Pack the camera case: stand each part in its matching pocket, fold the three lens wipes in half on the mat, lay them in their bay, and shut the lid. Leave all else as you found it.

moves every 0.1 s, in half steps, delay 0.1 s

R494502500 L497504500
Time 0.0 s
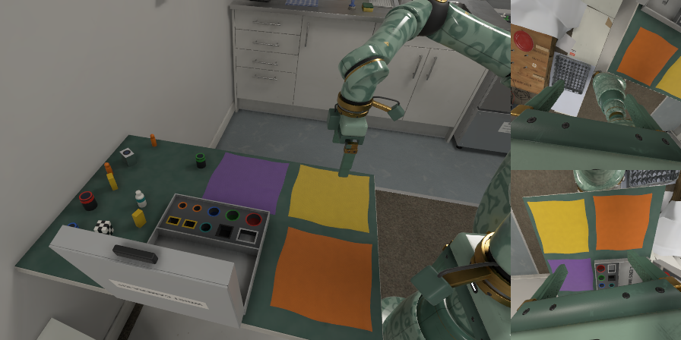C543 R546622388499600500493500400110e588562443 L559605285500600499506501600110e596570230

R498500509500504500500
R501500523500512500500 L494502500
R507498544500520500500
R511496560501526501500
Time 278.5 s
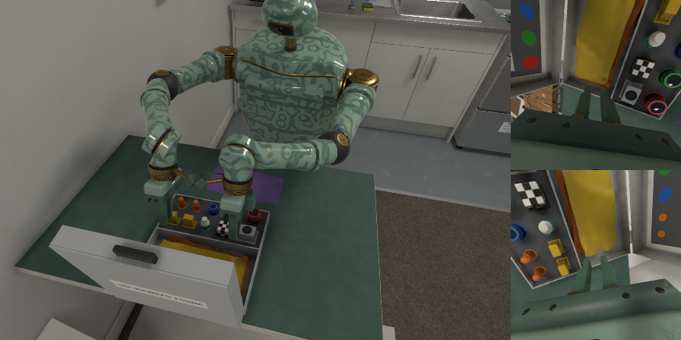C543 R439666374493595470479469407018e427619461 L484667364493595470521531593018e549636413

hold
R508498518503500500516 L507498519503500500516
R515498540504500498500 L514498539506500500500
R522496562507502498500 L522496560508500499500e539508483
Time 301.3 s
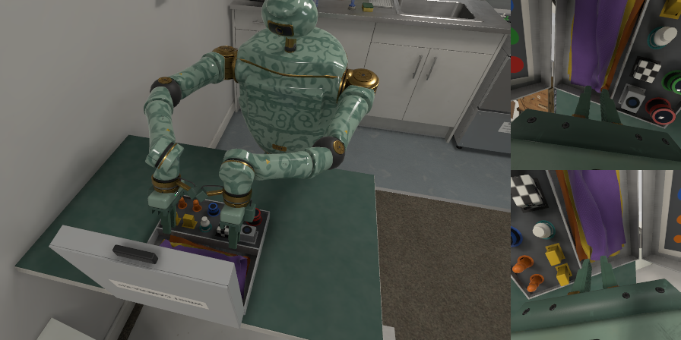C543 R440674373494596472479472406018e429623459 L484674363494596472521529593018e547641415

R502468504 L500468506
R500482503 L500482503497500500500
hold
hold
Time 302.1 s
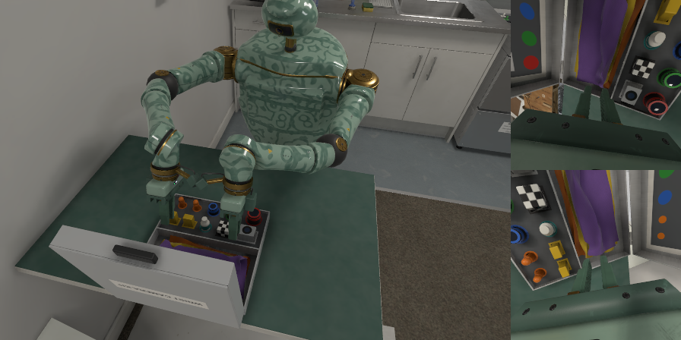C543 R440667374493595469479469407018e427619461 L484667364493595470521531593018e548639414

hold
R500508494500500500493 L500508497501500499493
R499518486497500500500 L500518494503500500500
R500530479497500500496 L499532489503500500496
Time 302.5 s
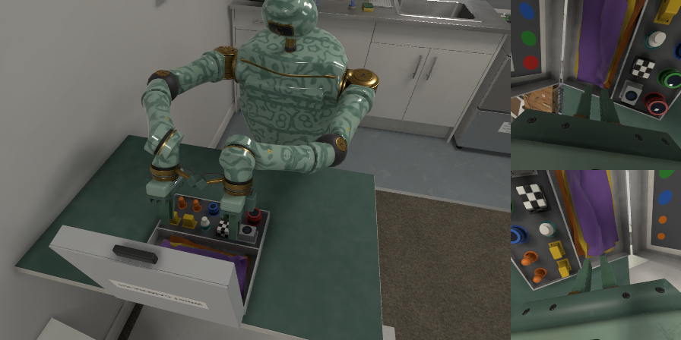C543 R440667373493595470479469407011e428619460 L484668363493595470521531593011e547638414

R501536472496502502500 L499540486503500500500
R501540469496502502500 L498544485504500498500
R499540467494500500500 L499544483504500498500
R500542470494500500500 L499544486503500500500
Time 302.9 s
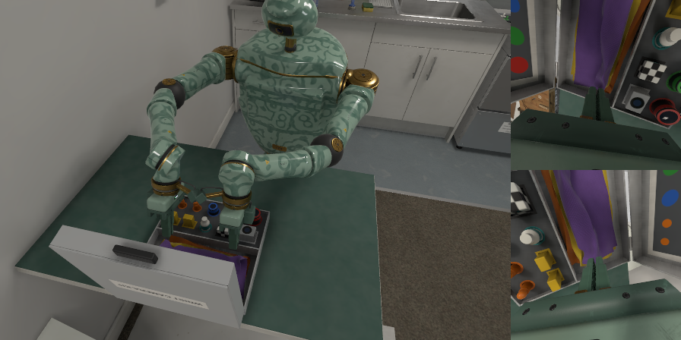C543 R440675367492594468479467408003e434624457 L484676360494596473521528594004e545640416

R500544476496500502500 L499544489503500500500
R500546484 L498546493
R499546492 L500544497
R500540497 L500536500
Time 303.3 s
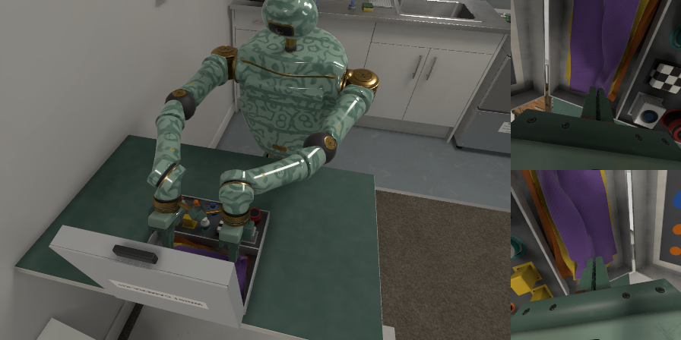C543 R440685362492594466479465409003e441631453 L483686357495597475522525594004e541640418

R503528500 L500524500
R501514501 L500512503
L500504503
hold
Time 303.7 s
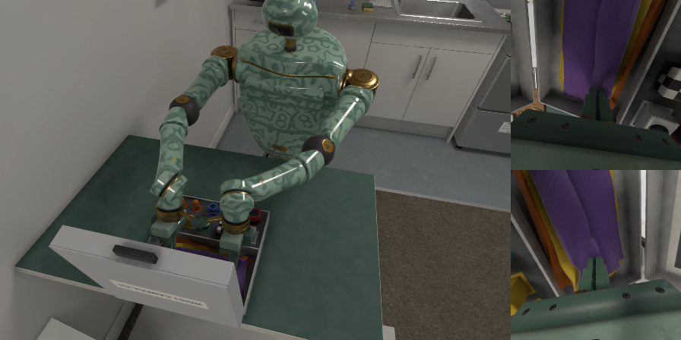C543 R440692361492594466479465409003e443635453 L483692357494597475522525594004e541643418

hold
R500498506 L500498503
R502498510 L502498507
R502498513 L504498511
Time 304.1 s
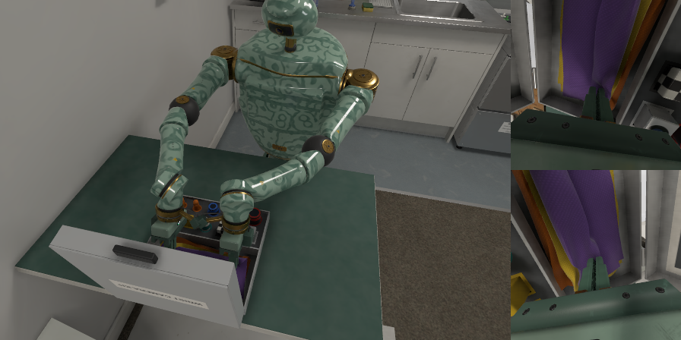C543 R440692362492594466479465409003e442635453 L483693358494597475522526594004e541643418

R504498517 L504496514
R504498520499500499500e464504516 L504498514
R504498520 L502498515
R504498520 L504498514
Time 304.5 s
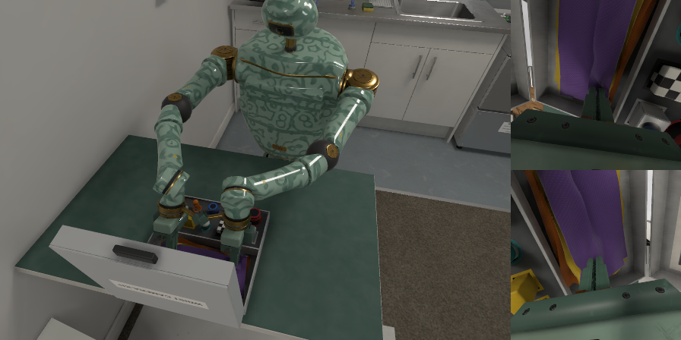C543 R441692365492593465479464409003e435635456 L484692360494597475522526594004e544647417

R505498518 L504498514
R504498514500498500500 L502498513e514504493
R504500511 L502498510e511502494
R502500507 Le504502498
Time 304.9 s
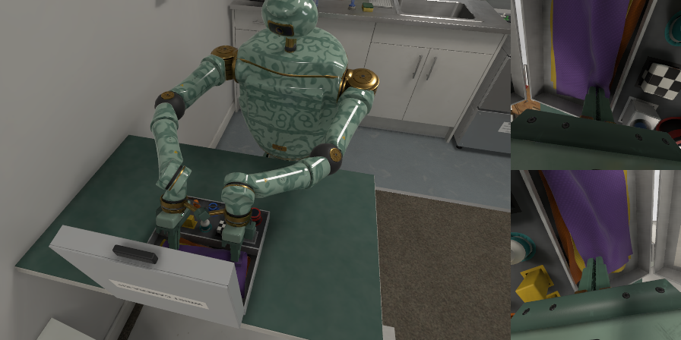C543 R442692368492593464479464409003e430635458 L484692363494597475522526594004e547649416

hold
hold
hold
hold
R503496508 L502496507499498501500
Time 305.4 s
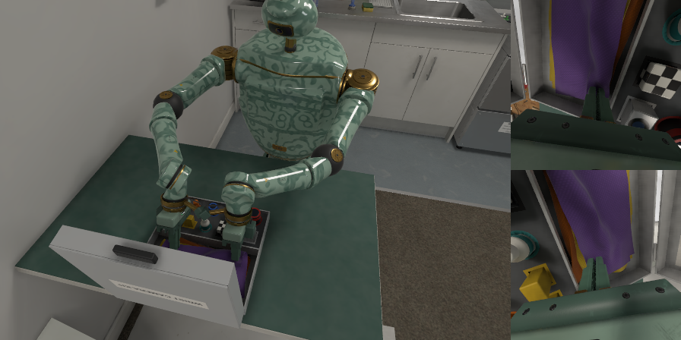C543 R442692369492593465480464409003e429635459 L484692363494597475522526594004e548649416

R505492515500502500500 L504492514
R504478514 L504480511
R503464508 L500466506
R500458506 L500458503499500499500
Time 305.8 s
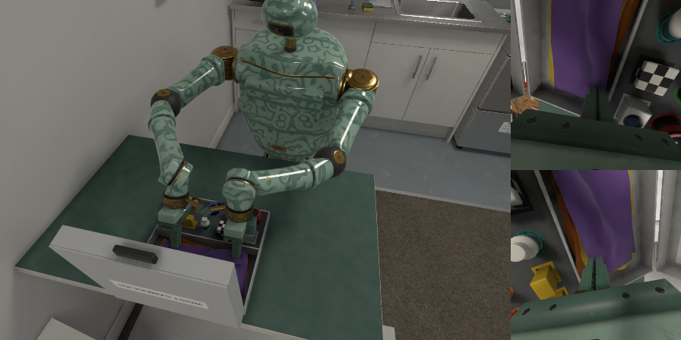C543 R443690371492593465479464409003e427633460 L485690365494596474521526594004e550650415

R499458504 L502458504497500500500
R500458503499500501500 L503458505496500502500
R502458504 L503458505496500502500
R500458506497500500500 L502458504496500502500
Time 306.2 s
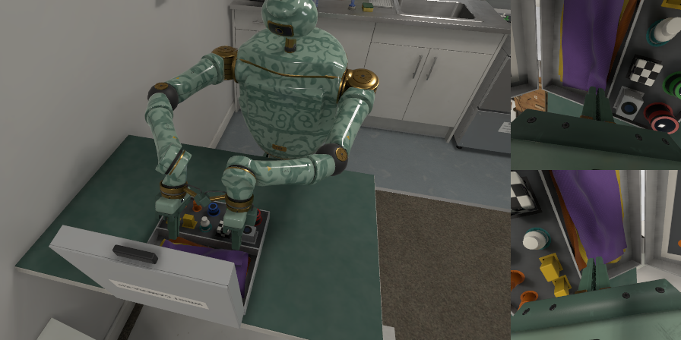C543 R442681372492593464479463409003e426628461 L485681366494596472520528594004e550647414

R499456504497500500500 L502458504496500499500
R499456504497500500500 L503458505496500499500
R499458504497500500500 L502458504496500502500
R499458504497500500500 L502458504496500502500
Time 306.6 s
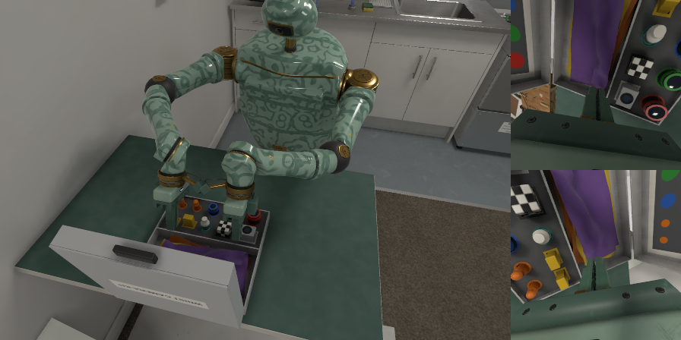C543 R442672373491592462479461410003e424623462 L485673367493595469521531593004e551644413

R500458503 L502460504
R500466503499500501500 L502466504497500500500
R500476503 L502476504
R500488503 L503488503
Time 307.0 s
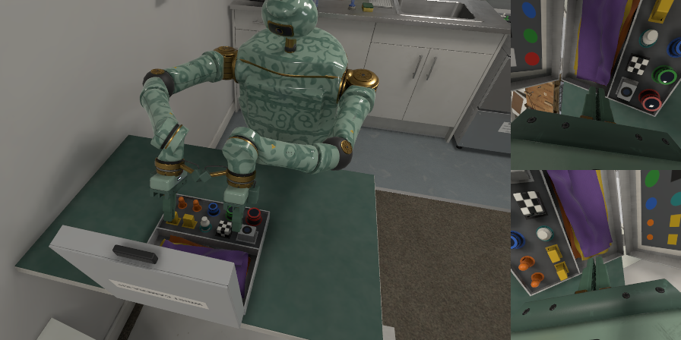C543 R442663373491592461479460411003e424619463 L486664367492594467520534592004e551640412

hold
L499498501
hold
R500496503499500499540 L501498501499500501540
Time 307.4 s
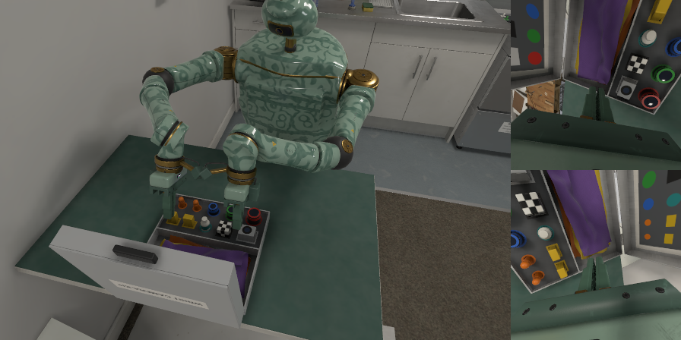C543 R442662373491591461479460411003e424618463 L486663367493594467520534592004e551639412

R497490500496504496540 L507496507499500501540
R494482498491510492540 L512494513500500500540
R490472496487516488540 L518492519501500499540
R486466498484520485540 L523490523501500499540
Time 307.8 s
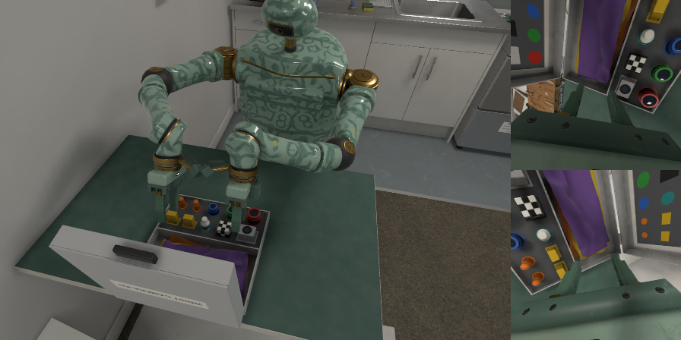C543 R441660373492590458475457413058e422618465 L487662369492594466520535592045e553640412

R484462497482522484518 L524490527503500500536
R486462495482522484500 L526490528
R486462495482522484500 L527490527
R484462497481522486500 L526490525
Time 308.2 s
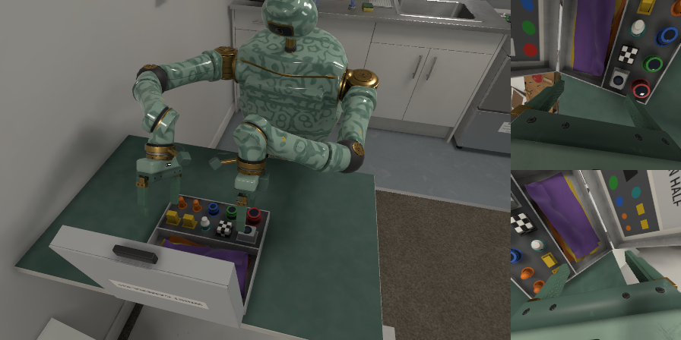C543 R438652372495584446454450426102e416618469 L493660375492594467520534592110e561640409

R484462497481522486500 L524488527503500500500
R483460495481522483500 L524488527e535474491
R484462497481522483500 L526488525e538466491
R481462497482524484500 L527488527504500498500
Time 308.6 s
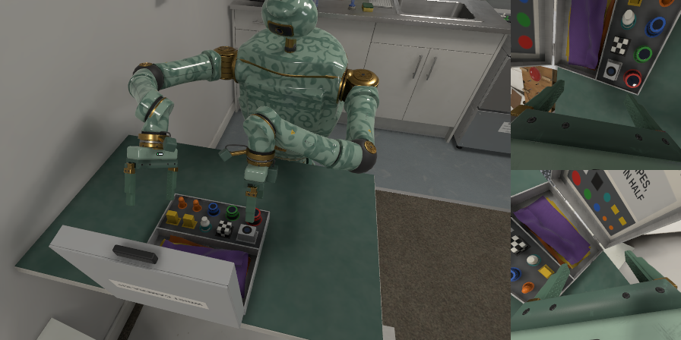C543 R435645371495578437439448440102e414618472 L497659379492594468520533592110e567637407

R484462497482522484500 L526490528
R483460495482522484500 L524490527
R484460497482522484500 L524488527
R483460498481522486500 L526488525503502500500
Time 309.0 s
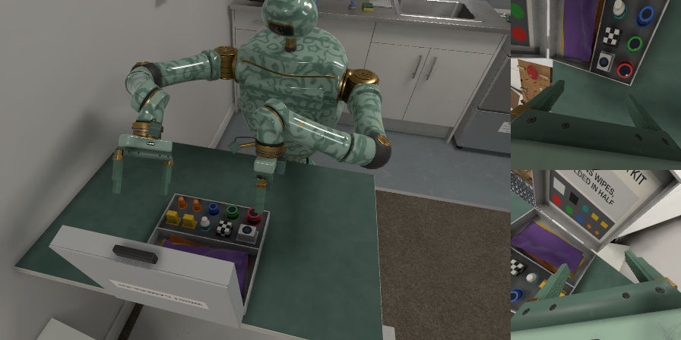C543 R430635370492568427422450462102e410619475 L504656386493595469521532593110e575631406

R481460497479522484500 L526490528
R481460497481522483500 L524490527
R481462497482522484500 L524490527
R483462498482522484500 L524490527504500498500
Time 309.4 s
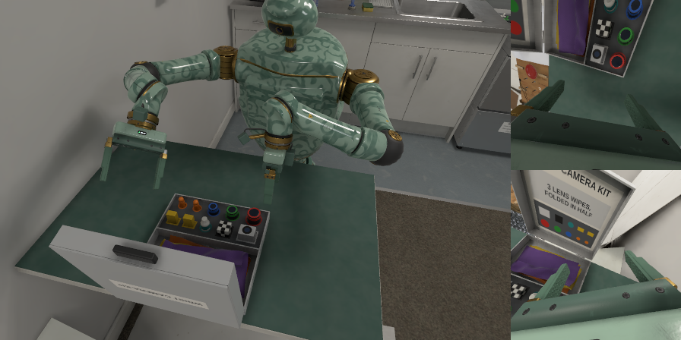C543 R427628369488559420413456480102e409619477 L508655391493595470521531593110e580628406

R483460498482522484500 L526488525
R480460498481522486500 L526488525
R480462498481524486500 L526490528
R482462500482524484500 L526490528e520490502
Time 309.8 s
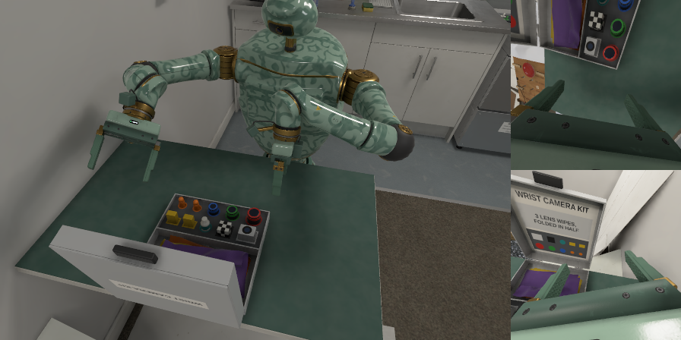C543 R422620368481550416406465501102e409619478 L514653396493596471522529593110e586624406

R483460498482522484500 L524488527503500500500
R480460498482522484500e503486500 L526490525
R480460498481522486500e503476503 L526490525
R480460501481522486500e504474501 L524490527501500499500
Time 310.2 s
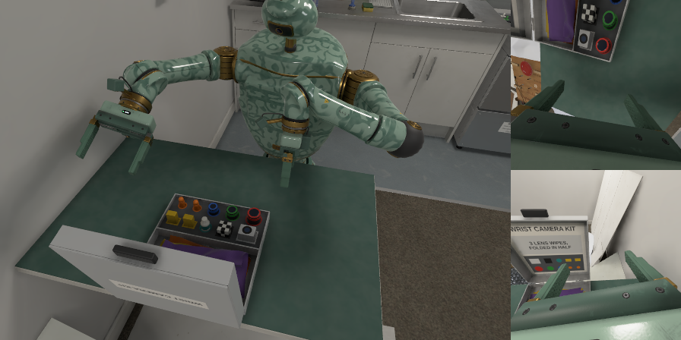C543 R417610368470540413405481524102e409616477 L520650403493596472521528593110e592621407

R483462501482522484500e504476504 L524490527504500498500
R482464500482522484500e507474501 L524490524
R484470500485518487500e506478502 L520492520
R490476502490512491500e506482500 L515494516
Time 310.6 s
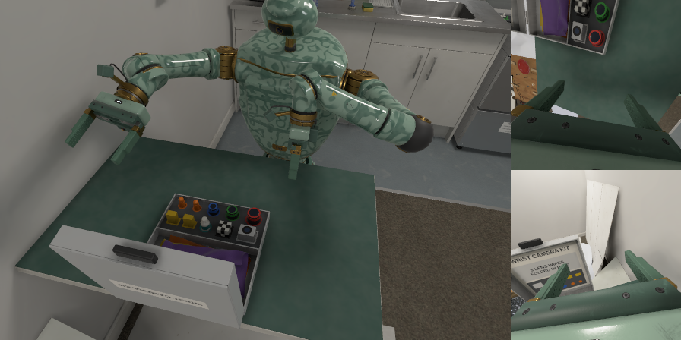C543 R414603368461533414408495539102e410612478 L525649407494596474522527594110e596618408

R495488503496506496500 L508496509
R499494501
hold
hold
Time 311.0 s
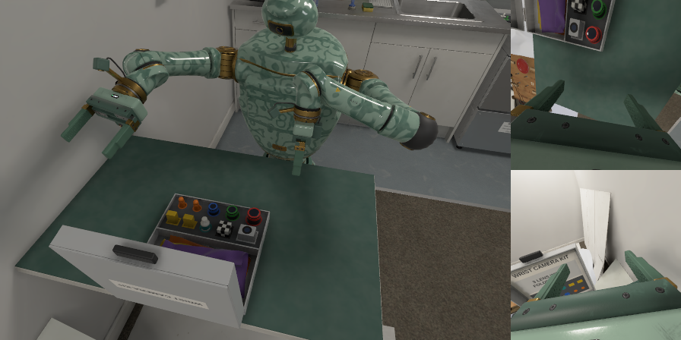C543 R412600368458531415410500544102e411610478 L527648409494596474521527594110e597617408

B500500501
B501500510
B502501527
B504502544
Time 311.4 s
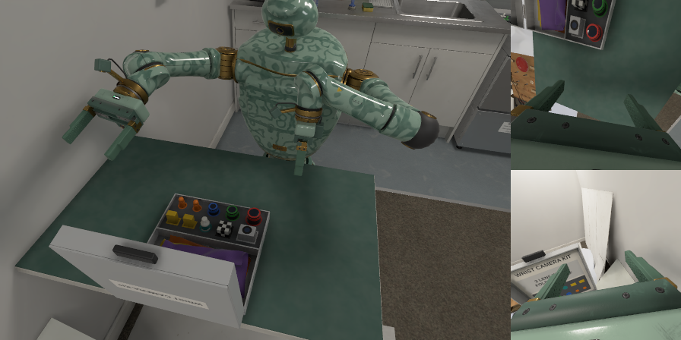C543 R415600365460531414409500542102e412610476 L529648409495596474520527594110e599617409

B505502554
B505502557
B505501553
B504501541
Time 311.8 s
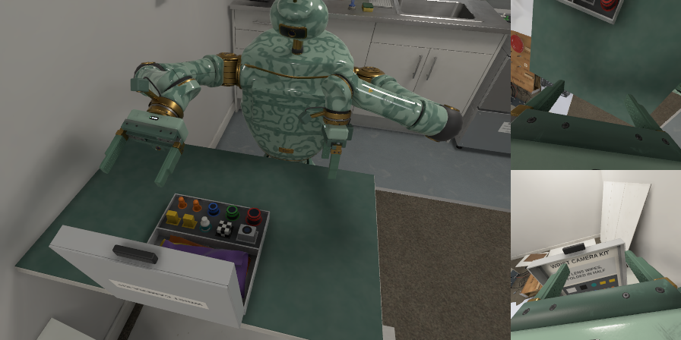C543 R445601345474531409404500527102e422610456 L549648407499596473504527596110e617617418

B502501524
L497498503
R496498504499500499500
hold
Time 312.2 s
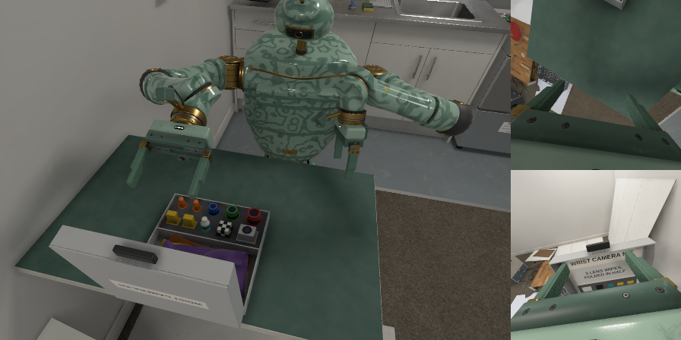C543 R456600339480531407402500521102e428610446 L557648408500596473498527596110e625617423

hold
hold
hold
hold
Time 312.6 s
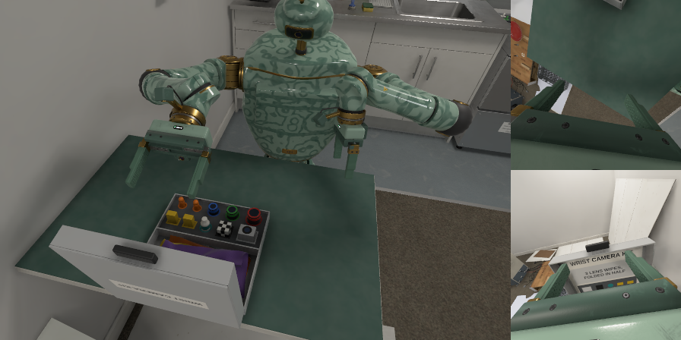C543 R456600339480531407402501521102e428610446 L557648408500596473498527596110e625617423

R498502493
R496506483e508498494
R494508473e514490493
R494510465e521492489
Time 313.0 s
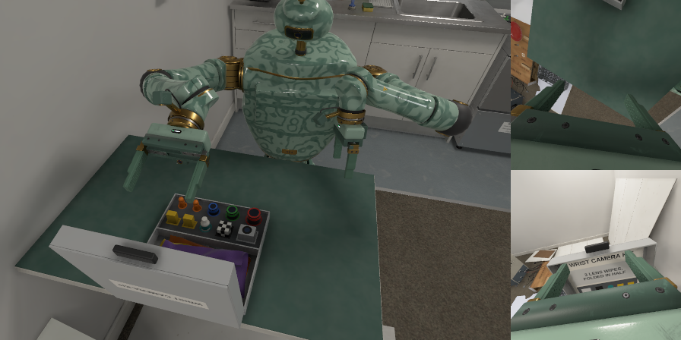C543 R455602337480531407402501522102e429610445 L557648408500596473498527596110e625617423

R493510462e525492487
R491514462
R491512462
R492514461
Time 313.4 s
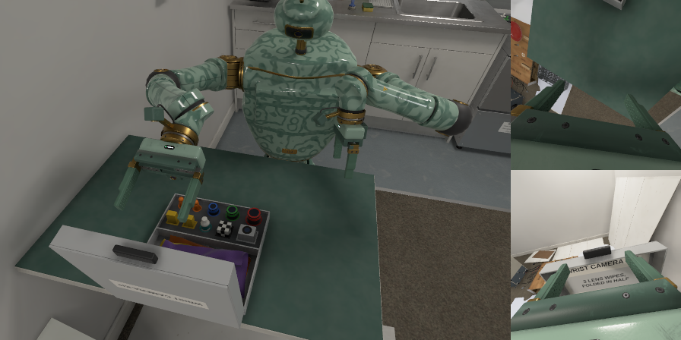C543 R453605327480531407402501522102e435609441 L556648407500596473498527596110e625617423

R492512461
R492510461
R492512461499502501500
R492512464
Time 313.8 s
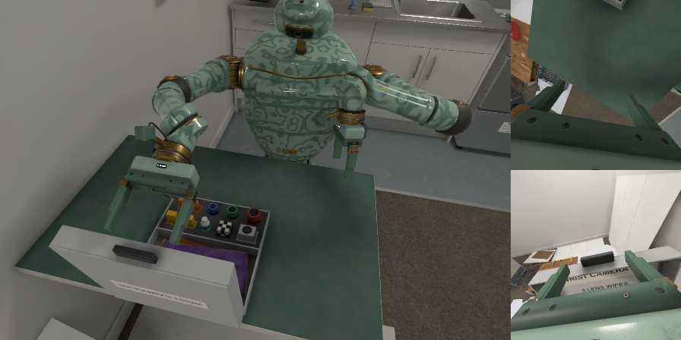C543 R451607319480531407402501522102e442611438 L556648408500596473498527596110e625617423

R494508471
R496506480
R498504490500500500500
R500500497
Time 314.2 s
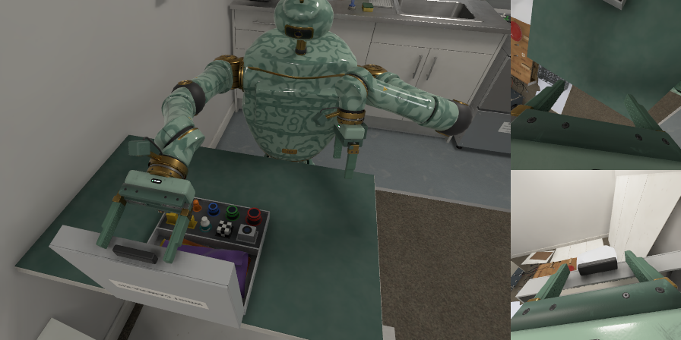C543 R450609313479531407402500522102e452612434 L557648407500596473498527596110e625617423

hold
hold
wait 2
R499500501500500500493
R499502499
